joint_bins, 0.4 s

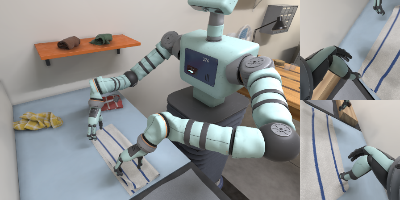R joints 49 25 -24 86 73 -93 22, 572 -102 865, -5 -3 -100, 73 68 -6, 52, tips 13 7 104, 18 72 106, 3 72 105. L joints 71 58 -71 105 67 -68 77, 551 150 888, 0 -1 -100, -97 26 0, 50, tips 12 -8 104, 18 -71 106, 3 -71 105. Torso joints 236. Base. Camera 731 502 1414, -49 -69 -53, -82 57 3

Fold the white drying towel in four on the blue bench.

128 124 125 127 152 133 81 184 128 127 128 128 130 128 128 129 128 119 145 134 151 110 142 122 159 128 128 128 128 128 128 128 128 128 128 128 128 128
